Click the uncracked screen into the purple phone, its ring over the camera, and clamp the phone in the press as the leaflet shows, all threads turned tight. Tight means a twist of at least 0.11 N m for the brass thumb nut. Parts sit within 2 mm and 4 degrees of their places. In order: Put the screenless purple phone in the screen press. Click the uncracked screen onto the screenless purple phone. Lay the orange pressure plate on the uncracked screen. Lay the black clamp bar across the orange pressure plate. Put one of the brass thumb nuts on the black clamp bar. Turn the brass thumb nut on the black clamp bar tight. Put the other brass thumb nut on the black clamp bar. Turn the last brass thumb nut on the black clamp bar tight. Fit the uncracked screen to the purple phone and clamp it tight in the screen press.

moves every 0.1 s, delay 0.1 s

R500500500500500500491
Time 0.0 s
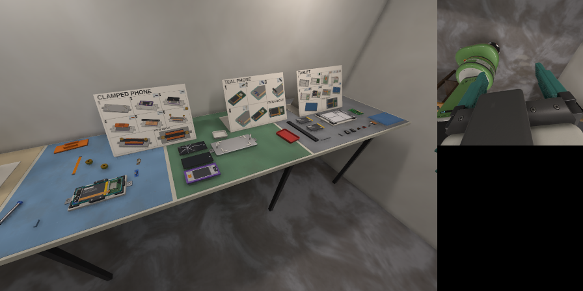C541 R640570316500600500573500569094e643513230 E456540

R493502502500498500500
R482504505500496500500
R466508509500493500500
R453512513500490500500e502501522
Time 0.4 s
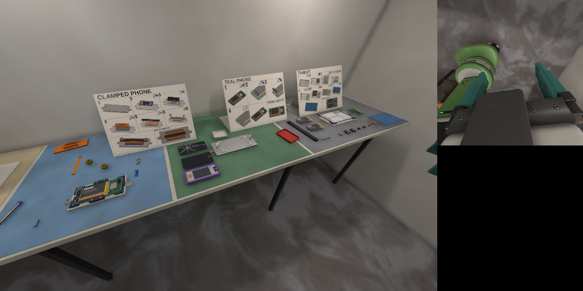C541 R635572317500600500570500571094e643513231 E456540

R445514516500488500500
R442514517500487500500
R441514517500487501500
R441515517500487501500e498506545
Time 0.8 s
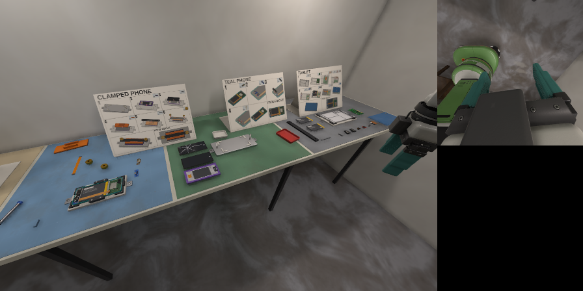C541 R609578325500600500555500584085e644516247 E456540

R442515516500487500500e495504548
R442514516500487500500e492506551
R441514517500488501500e489509553
R441514517500488501500e485510555
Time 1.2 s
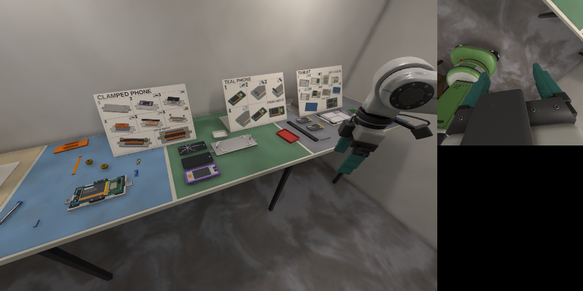C541 R585584332500600499539500592085e641518268 E456540

R441515516501487500500e480510556
R442514516501487500500e475510556
R442514517500487501500e472511554
R442514517500487501500e467512553
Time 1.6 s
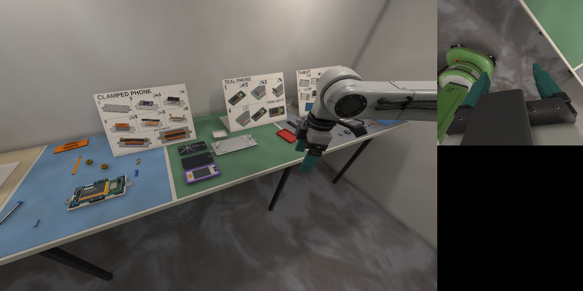C541 R563590338500600500523500597085e634521286 E456540

R441515517500487500500e462512552
R441515516501487500500e459512548
R441514516501488500500e455513545
R442514517500488501500e454512540
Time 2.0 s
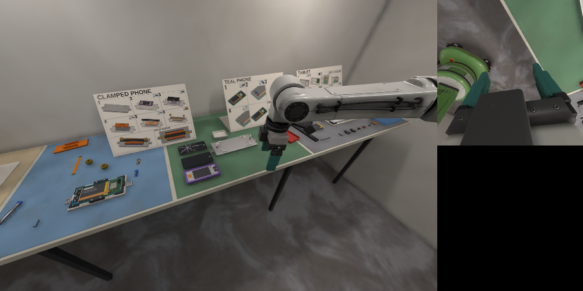C541 R539596345500600500504500600085e619526308 E456540

R442514517500487501500
R442515517501487500500
R441514516501487500500
R442514517500487501500
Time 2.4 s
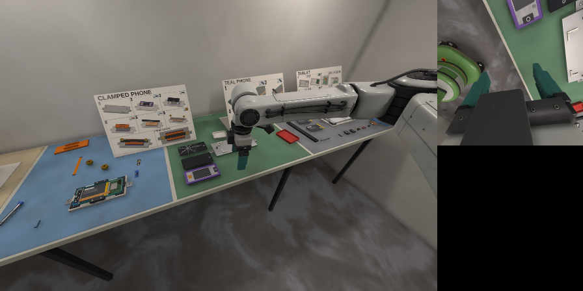C541 R514603353501600500486500599085e598532324 E456540

R444515517500488501500e444512520
R446518516501488500500e445509516
R459520512501491500500
R478520507501495501500
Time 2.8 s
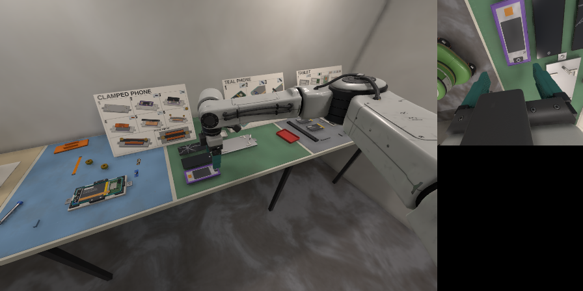C541 R491609359501600499469501595085e574536333 E456540

R493513504
R499506501
R500501500
R500500500500500500500
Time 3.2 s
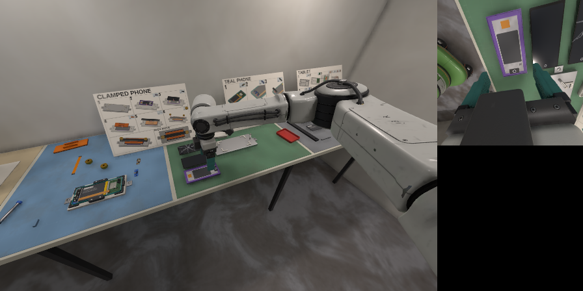C541 R487614361500600500466500594085e568540334 E456540

hold
hold
R499508501
R497517501
